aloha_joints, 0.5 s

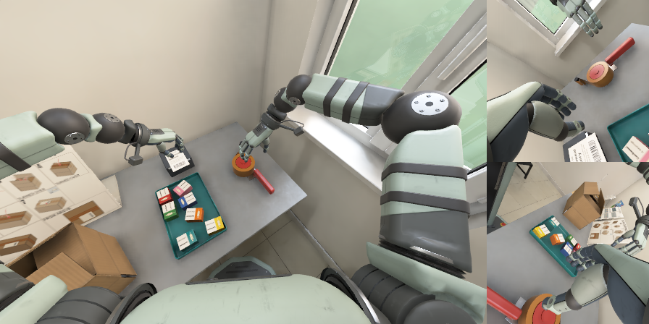R joints 117 25 59 82 44 -56 -129, 487 -74 221, -1 0 -100, -42 91 0, 69, tips 13 1 104, 18 82 105, 4 83 105, -11 83 102. L joints 137 57 44 112 33 -17 -78, 499 202 241, 5 -7 -100, -64 76 -8, 20, tips 13 -23 105, 18 -56 105, 3 -56 105, -11 -56 102. Torso joints 725. Base. Head -4 54. Camera 129 -4 669, 59 -4 -81, -7 -100 0
[2.392, 0.990, 0.775, 1.947, 0.584, -0.300, -1.355, 0.25, 0.013, -0.023, 0.105, 0.018, -0.056, 0.105, 0.003, -0.056, 0.105, -0.011, -0.056, 0.102, 2.044, 0.433, 1.035, 1.427, 0.764, -0.984, -2.251, 0.86, 0.013, 0.001, 0.104, 0.018, 0.082, 0.105, 0.004, 0.083, 0.105, -0.011, 0.083, 0.102, 0.725, 0.000, 0.000, 0.000, -0.069, 0.935]

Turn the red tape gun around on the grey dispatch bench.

[2.394, 0.992, 0.774, 1.950, 0.585, -0.299, -1.355, 0.60, 0.013, -0.009, 0.105, 0.018, -0.069, 0.106, 0.003, -0.069, 0.105, -0.011, -0.070, 0.102, 1.885, 0.302, 0.729, 1.252, 0.581, -1.108, -2.614, 0.58, 0.013, 0.012, 0.104, 0.017, 0.069, 0.105, 0.004, 0.070, 0.105, -0.010, 0.071, 0.102, 0.725, 0.000, 0.000, 0.000, -0.069, 0.934]
